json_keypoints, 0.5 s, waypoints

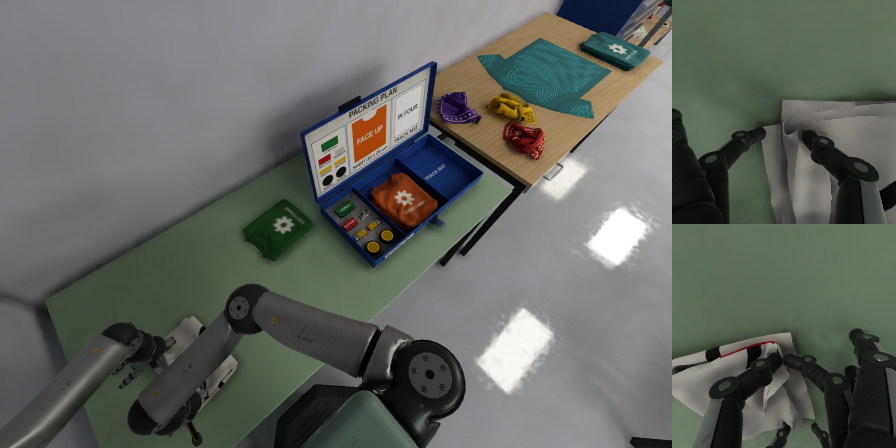R 417 195 31, 18 6 -98, -1 100 6, 0, tips 0 -11 144, 23 78 145, 0 6 144, -23 78 145. L 610 216 28, 21 16 -97, 1 -99 -16, 39, tips 0 29 144, 23 -103 129, 0 -28 146, -23 -103 129. Base. Camera 153 -86 1053, 38 -36 -85, -66 -75 3
{"right": {"points": [395.0, 188.1, 148.4, 416.7, 184.8, 30.0, 416.5, 204.8, 31.1], "thumb": [0.0, -11.2, 144.3], "index": [23.0, 77.6, 145.4], "middle": [0.0, 6.4, 144.2], "ring": [-23.0, 78.2, 145.4]}, "left": {"points": [584.9, 197.1, 143.9, 610.1, 186.4, 23.3, 609.8, 245.1, 32.7], "thumb": [0.0, 29.2, 144.4], "index": [23.0, -103.0, 128.7], "middle": [0.0, -27.9, 146.3], "ring": [-23.0, -103.1, 128.8]}, "base": [0.0, 0.0, 0.000]}

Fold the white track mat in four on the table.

{"right": {"points": [395.2, 188.1, 148.5, 416.9, 184.8, 30.1, 416.7, 204.7, 31.2], "thumb": [0.0, -4.4, 141.2], "index": [23.0, 77.5, 145.4], "middle": [0.0, -0.9, 140.8], "ring": [-23.0, 78.1, 145.5]}, "left": {"points": [585.6, 204.3, 143.8, 610.8, 193.4, 23.3, 610.4, 252.3, 32.6], "thumb": [0.0, 29.2, 145.4], "index": [23.0, -102.4, 128.9], "middle": [0.0, -28.9, 146.6], "ring": [-23.0, -103.1, 128.9]}, "base": [0.1, 0.1, 0.000]}
